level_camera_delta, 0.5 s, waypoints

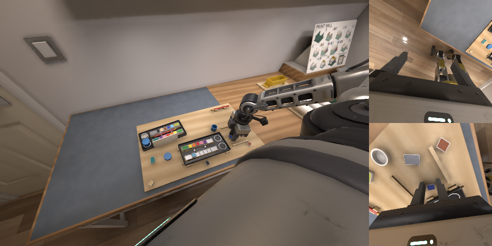R 239 508 343, 0 100 0, -1 0 -100, 28. L -394 213 -31, 0 100 0, 83 0 56, 110. Base. Head -34 50. Camera 534, 0 77 64, 100 0 0

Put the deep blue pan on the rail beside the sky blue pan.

R500500500500500500472 B500500500
